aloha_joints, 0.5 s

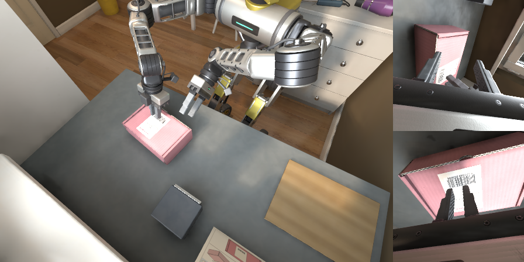R joints 94 22 -91 85 -97 85 59, 525 -67 862, 21 1 -98, -8 100 0, 17. L joints 115 13 -118 126 -134 88 36, 454 41 902, 85 7 -53, 52 4 85, 60. Torso joints 286. Base. Camera 695 360 1459, -32 -38 -87, -70 71 -5
[2.016, 0.227, -2.052, 2.201, -2.339, 1.536, 0.621, 0.55, 1.644, 0.390, -1.587, 1.486, -1.687, 1.480, 1.024, 0.15, 0.286, 0.000, 0.000, 0.000]

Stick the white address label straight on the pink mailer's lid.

[2.153, 0.434, -2.032, 2.391, -2.277, 1.526, 0.560, 0.55, 1.736, 0.580, -1.529, 1.565, -1.603, 1.575, 0.907, 0.63, 0.290, 0.000, 0.000, 0.000]
